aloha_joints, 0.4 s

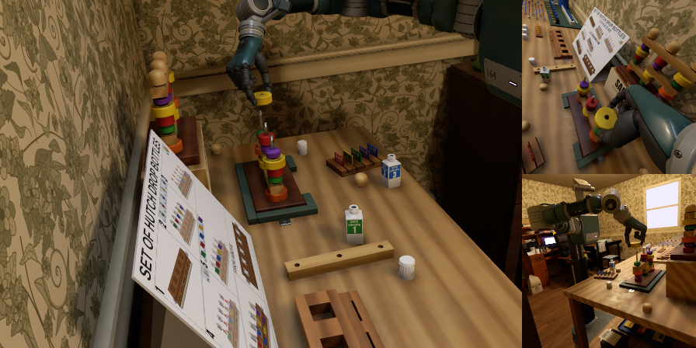R joints 98 56 -93 82 123 -64 -19, 583 -186 208, -22 24 -95, 71 71 2, 27, tips 14 17 124, 15 74 125, 6 45 62, -10 42 56, -22 42 51. Torso joints 696. Base. Camera 712 920 572, -9 -89 -45, -98 15 -10
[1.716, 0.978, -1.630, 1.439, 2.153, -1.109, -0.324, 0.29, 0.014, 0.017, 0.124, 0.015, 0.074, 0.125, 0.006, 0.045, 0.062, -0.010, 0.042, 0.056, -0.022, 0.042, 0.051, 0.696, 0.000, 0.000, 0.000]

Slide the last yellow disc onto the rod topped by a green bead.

[1.679, 0.930, -1.604, 1.268, 2.179, -1.171, -0.441, 0.13, 0.015, 0.029, 0.122, 0.016, 0.062, 0.123, 0.006, 0.045, 0.062, -0.010, 0.042, 0.057, -0.022, 0.042, 0.051, 0.696, 0.000, 0.000, 0.000]
